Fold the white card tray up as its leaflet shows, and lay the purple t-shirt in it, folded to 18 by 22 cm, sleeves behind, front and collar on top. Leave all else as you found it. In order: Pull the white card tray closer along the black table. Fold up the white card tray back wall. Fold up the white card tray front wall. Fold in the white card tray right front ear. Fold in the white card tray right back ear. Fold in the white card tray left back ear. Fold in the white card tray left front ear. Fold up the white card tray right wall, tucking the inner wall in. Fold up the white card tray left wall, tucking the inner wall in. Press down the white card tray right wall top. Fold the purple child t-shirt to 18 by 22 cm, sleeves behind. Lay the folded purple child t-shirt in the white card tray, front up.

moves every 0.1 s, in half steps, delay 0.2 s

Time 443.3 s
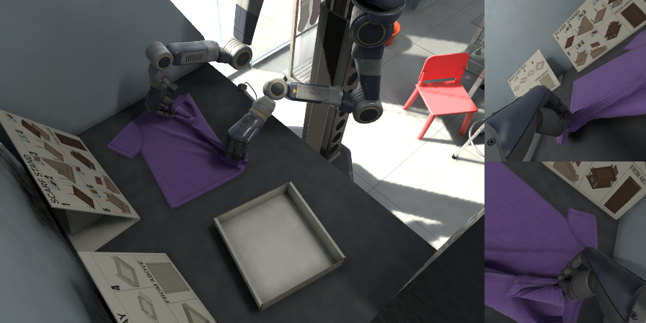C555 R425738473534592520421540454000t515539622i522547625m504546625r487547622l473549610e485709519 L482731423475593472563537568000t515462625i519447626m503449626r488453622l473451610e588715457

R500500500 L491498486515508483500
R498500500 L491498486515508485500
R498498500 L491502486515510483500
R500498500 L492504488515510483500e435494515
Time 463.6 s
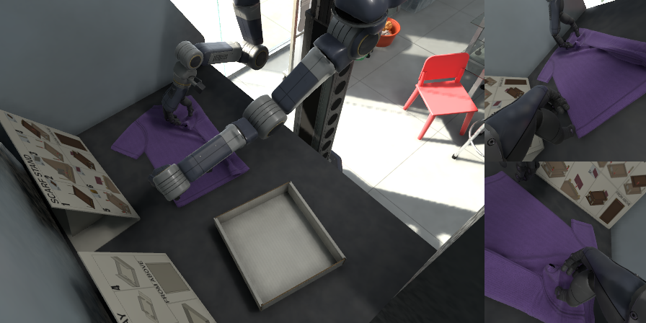C555 R438736467516598509415518450032t515523624i521570625m504570625r488570622l472573609e499716528 L438734393496600497547500412031t515477624i521430625m504430626r487429622l473428609e507682417

R489504482487500521500
R483504481491500518500
R479502479493500514500
R477502477492500510500
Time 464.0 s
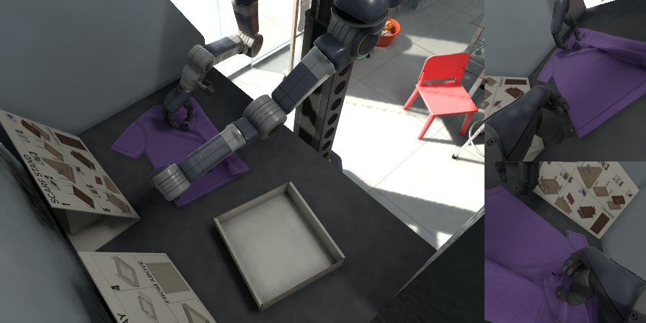C555 R436737463498600498414497449032t515523624i521570625m504570625r488570622l472573609e496715542 L438734393496600497547500412031t515477624i521430625m504430626r487429622l473428609e507682417

R473500479
R473498483498500504500
R473496485498500504500
R471494487
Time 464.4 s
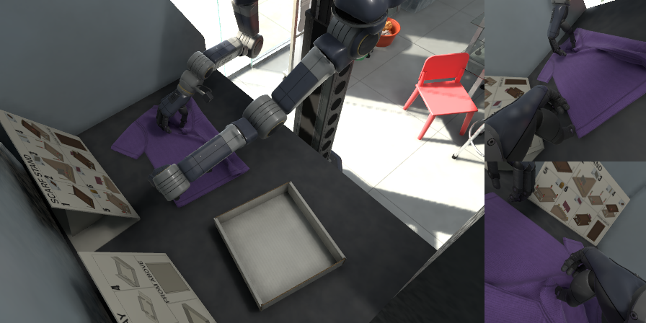C555 R431738458490599494414489450033t515523624i521570625m504570625r488570622l472573609e497715539 L438734393496600497547500412031t515477624i521430625m504430626r487429622l473428609e507682417

R472490489500500498500
R472486493502500496500e517498425
R470484495504500496500
R472484495
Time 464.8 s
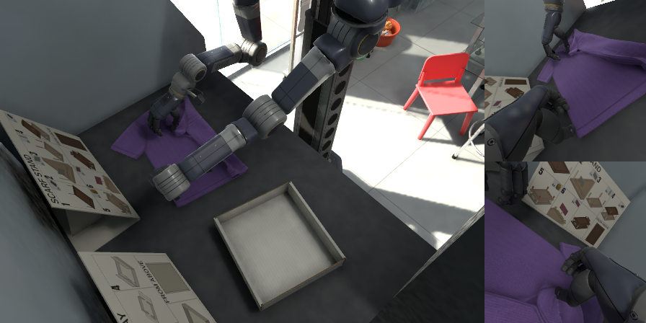C555 R424737455490599493414488450033t515523624i521570625m504570625r488570622l472573609e499716528 L438734393496600497547500412031t515477624i521430625m504430626r487429622l473428609e507682417

R468482495502500498500
R470484495502500496500
R470486495502500496500
R468490493502500498500
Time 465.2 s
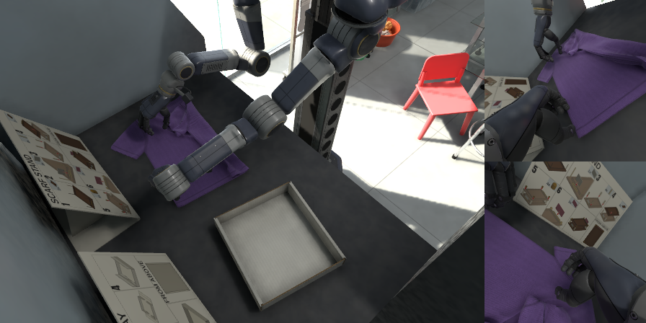C555 R417733453493600495414491449033t515523624i521570625m504570625r488570622l472573609e501714512 L438734393496600497547500412031t515477624i521430625m504430626r487429622l473428609e507682417

R468494493502502498500
R468496493502502498500
R468496491502500498500
R468496491
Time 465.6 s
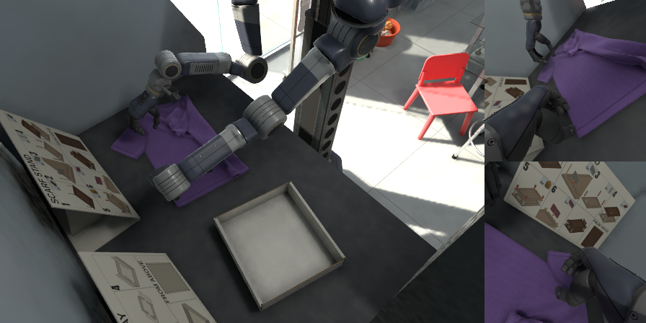C555 R410731452496600497414495450033t515523624i521570625m504570625r488570622l472573609e498711500 L438734393496600497547500412031t515477624i521430625m504430626r487429622l473428609e507682417

R468496493502500498500
R468496493
R470496493500500498500
R482496497
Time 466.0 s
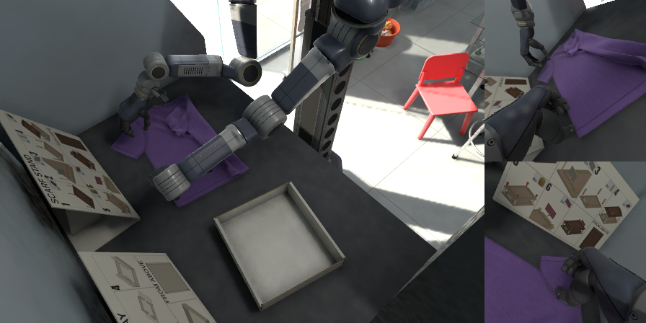C555 R402731450498600499414497449033t515523624i521570625m504570625r488570622l472573609e493707492 L438734393496600497547500412031t515477624i521430625m504430626r487429622l473428609e507682417

hold
hold
hold
hold
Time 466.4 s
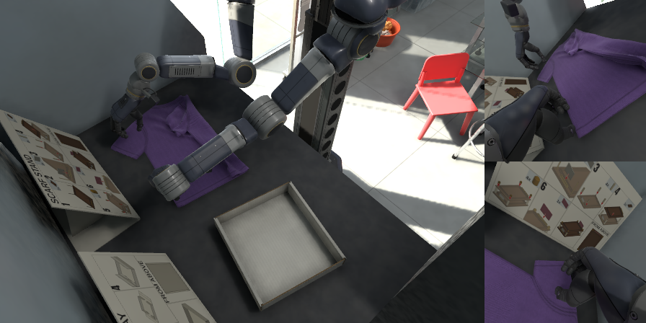C555 R398730449499600499414498449033t515523624i521570625m504570625r488570622l472573609e489704488 L438734393496600497547500412031t515477624i521430625m504430626r487429622l473428609e507682418

R522498509502500496500
R541498518506500492500e518504505
R549496522506500490500
R549494522506500490500
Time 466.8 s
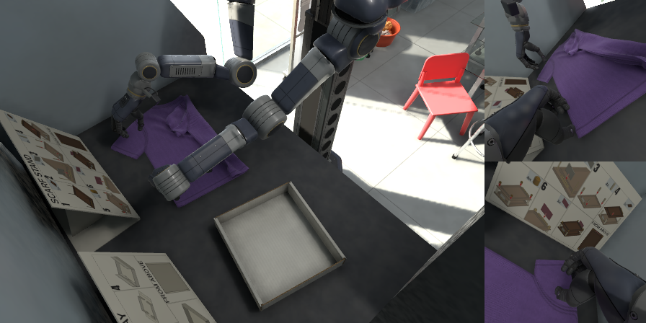C555 R399730449500600499414500449033t515523624i521570625m504570625r488570622l472573609e490705489 L438734393496600497547500412031t515477624i521430625m504430626r487429622l473428609e507682417

R547496524506500490500
R547496522506500490500
R547496522506500490500
R547496522508500490500
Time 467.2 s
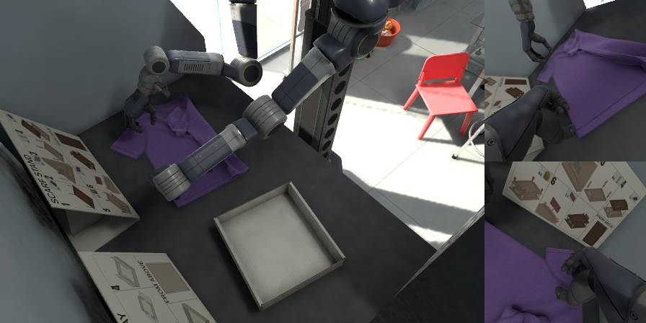C555 R410729455507600504414508450033t515523624i521570625m504570625r488570622l472573609e494707492 L438734393496600497547500412031t515477624i521430625m504430626r487429622l473428609e507682417

R547496522508500490500
R547496522506500490500
R547498522506500490500e514506511
R547498522506500490500e515504513
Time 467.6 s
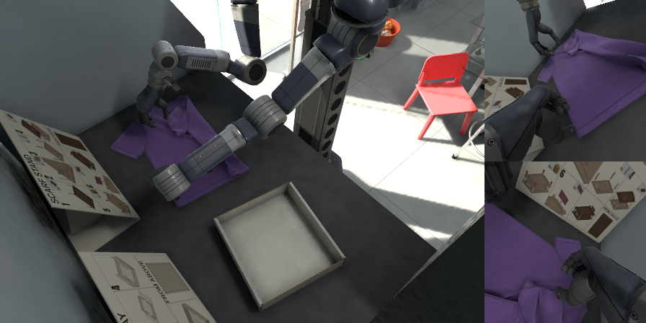C555 R421729460515599509415517450033t515523624i521570625m504570625r488570622l472573609e497709496 L438734393496600497547500412031t515477624i521430625m504430626r487429622l473428609e507682417

R547502524506500490500e513508522
R545504524506500490500e511510528
R545506524504500492500e511510532
R545510524504500492500
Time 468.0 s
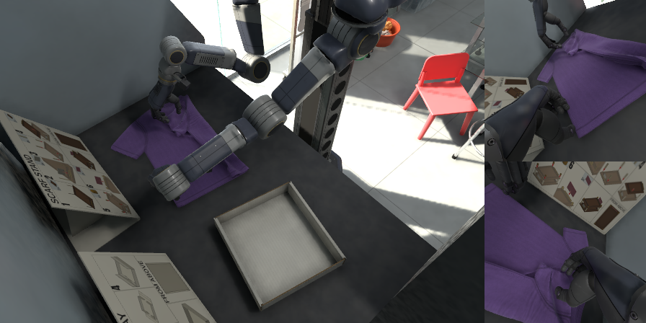C555 R431729465522597513416525451033t515523624i521570625m504570625r488570622l472573609e501711501 L438734393496600497547500412031t515477624i521430625m504430626r487429622l473428609e507682417

R541516522506500492500
R535520519504500492500
R527530515
R520536511
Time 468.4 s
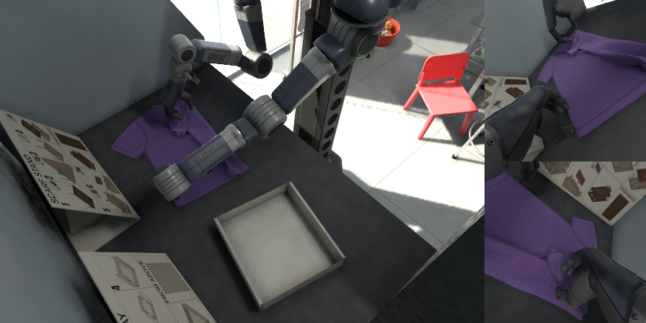C555 R441731470528595516418532452033t515523624i521570625m504570625r488570622l472573609e503714511 L438734393496600497547500412031t515477624i521430625m504430626r487429622l473428609e507682417

R516522509
R514506509
R514500509
R516498509
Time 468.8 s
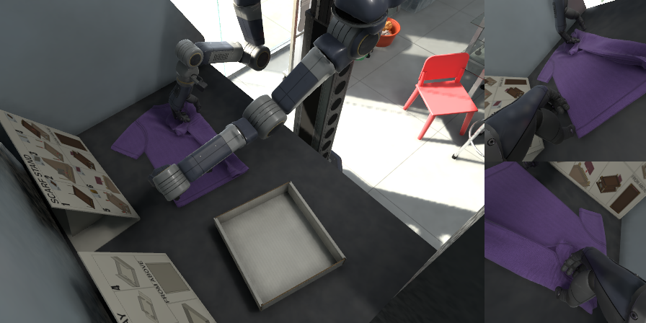C555 R446737472530594517419534453033t515523624i521570625m504570625r488570622l472573609e501716524 L438734393496600497547500412031t515477624i521430625m504430626r487429622l473428609e507682417

R516498509
R516500509
R514500509
R514500509
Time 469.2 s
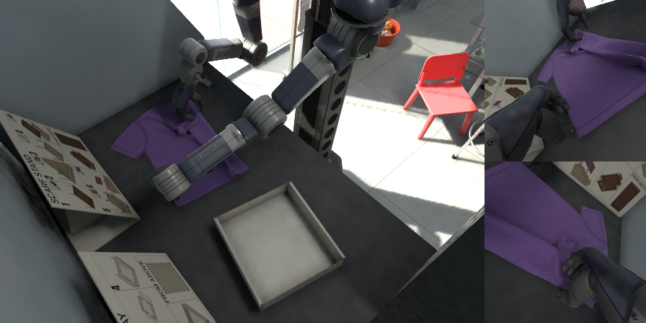C555 R449737474530594517419534453033t515523624i521571625m504570625r488570622l472573609e499716531 L438734393496600497547500412031t515477624i521430625m504430626r487429622l473428609e507682417

R516500509
R516500509
hold
hold
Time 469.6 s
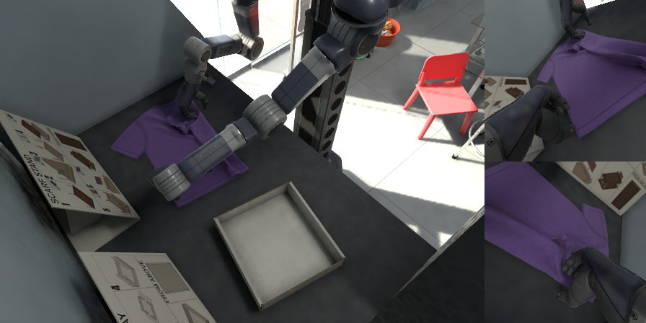C555 R452737476530594517419534453033t515523624i521571625m504570625r488570622l472573609e496715539 L438734393496600497547500412031t515477624i521430625m504430626r487429622l473428609e507682417

R502498502
R502498502502500500500
hold
hold
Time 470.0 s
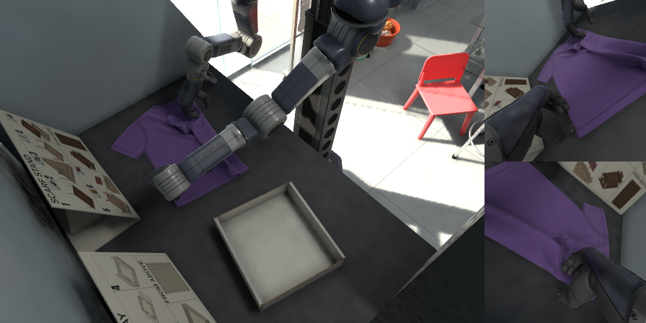C555 R453737477530594517419534453033t515523624i521571625m504570625r488570622l472573609e495715541 L438734393496600497547500412031t515477624i521430625m504430626r487429622l473428609e507682417

R506500504t500498500i500503500m500503500r500503499l500503500
R512500508
R514500509r500503500
R512496508
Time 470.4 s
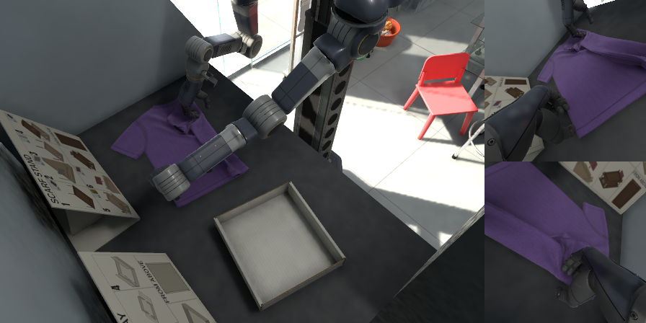C555 R453737477530594517419535453034t515522624i521571625m504571625r488571622l472573609e495715541 L438734393496600497547500412031t515477624i521430625m504430626r487429622l473428609e507682417

R502478502
R492462494498500500500
R478462489498506504500
R467470485496512508500
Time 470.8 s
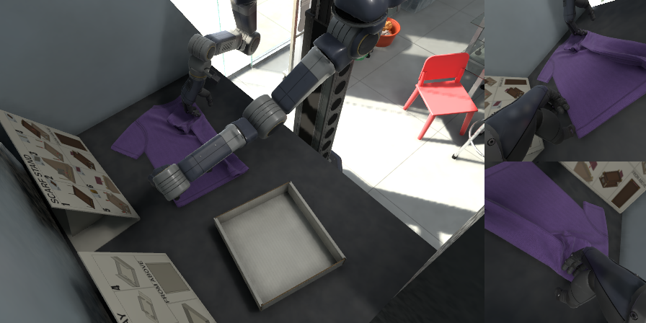C555 R455735478530594517419534453037t515521624i521574625m504573625r487574622l472575609e494715542 L438734393496600497547500412031t515477624i521430625m504430626r487429622l473428609e507682417

R459478484496514508500
R451484482496514510500e532492407
R449486478496514510500e523488413
R451488476496514510500e509484426
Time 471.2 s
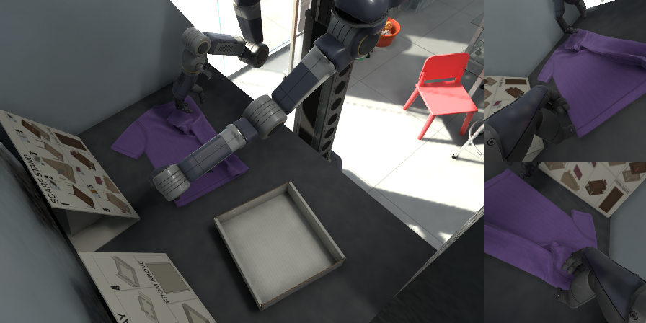C555 R448729475527595513414530458037t515521624i521573625m504573625r487574622l472575609e501716525 L438734393496600497547500412031t515477624i521430625m504430626r487429622l473428609e507682417

R449490476496518510500
R451494474498522508500
R451498472500524508500
R451500472500524510500
